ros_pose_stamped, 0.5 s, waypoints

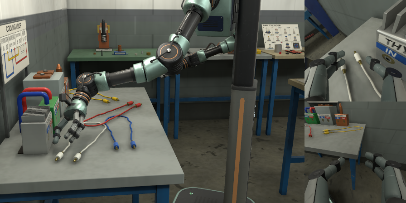R 393 -260 70, 74 57 -36, 63 -78 6, 49, tips 0 -34 145, 12 32 147, -12 32 147. L 407 782 60, -3 82 -57, 91 -22 -36, 49, tips 0 34 146, 12 -32 147, -12 -32 147. Base. Camera -194 1703 487, 30 -92 -27, -95 -31 1
right_pose: {position: {x: 0.3930, y: -0.2597, z: 0.0698}, orientation: {x: -0.772, y: -0.291, z: -0.540, w: 0.166}}
right_gripper: {position: 0.0486}
right_thumb: {thumb_x: 0.0000, thumb_y: -0.0339, thumb_z: 0.1453}
right_index: {index_x: 0.0115, index_y: 0.0318, index_z: 0.1466}
right_middle: {middle_x: -0.0115, middle_y: 0.0318, middle_z: 0.1466}
left_pose: {position: {x: 0.4067, y: 0.7820, z: 0.0595}, orientation: {x: -0.744, y: -0.482, z: -0.238, w: 0.398}}
left_gripper: {position: 0.0493}
left_thumb: {thumb_x: 0.0000, thumb_y: 0.0340, thumb_z: 0.1456}
left_index: {index_x: 0.0115, index_y: -0.0323, index_z: 0.1469}
left_middle: {middle_x: -0.0115, middle_y: -0.0323, middle_z: 0.1469}
base: {forward: 0.0000, left: 0.0000, turn_left: 0.000}

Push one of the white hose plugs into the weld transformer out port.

right_pose: {position: {x: 0.3929, y: -0.2597, z: 0.0699}, orientation: {x: -0.772, y: -0.291, z: -0.540, w: 0.166}}
right_gripper: {position: 0.0491}
right_thumb: {thumb_x: 0.0000, thumb_y: -0.0342, thumb_z: 0.1456}
right_index: {index_x: 0.0115, index_y: 0.0322, index_z: 0.1466}
right_middle: {middle_x: -0.0115, middle_y: 0.0322, middle_z: 0.1466}
left_pose: {position: {x: 0.4073, y: 0.7861, z: 0.0449}, orientation: {x: -0.742, y: -0.482, z: -0.241, w: 0.399}}
left_gripper: {position: 0.0243}
left_thumb: {thumb_x: 0.0000, thumb_y: 0.0220, thumb_z: 0.1456}
left_index: {index_x: 0.0115, index_y: -0.0193, index_z: 0.1469}
left_middle: {middle_x: -0.0115, middle_y: -0.0193, middle_z: 0.1469}
base: {forward: 0.0000, left: -0.0001, turn_left: -0.001}
